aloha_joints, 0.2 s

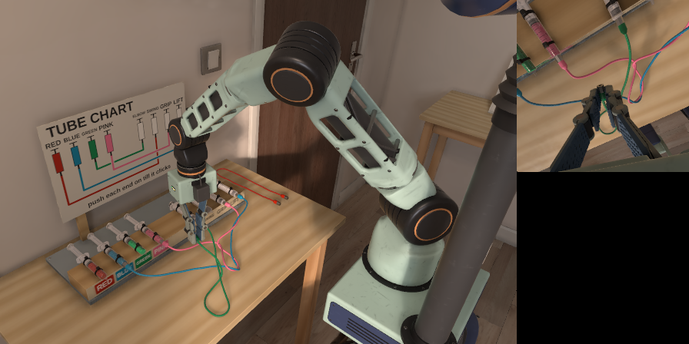R joints -53 39 -44 108 35 49 5, 470 156 113, -2 0 -100, -24 -97 1, 10. Torso joints 363. Base. Camera -118 660 781, 53 -66 -53, -76 -64 4
[-0.925, 0.672, -0.763, 1.877, 0.609, 0.862, 0.092, 0.08, 0.363, 0.000, 0.000, 0.000]

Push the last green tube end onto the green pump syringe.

[-0.961, 0.738, -0.721, 1.752, 0.615, 0.897, 0.064, 0.00, 0.363, 0.000, 0.000, 0.000]
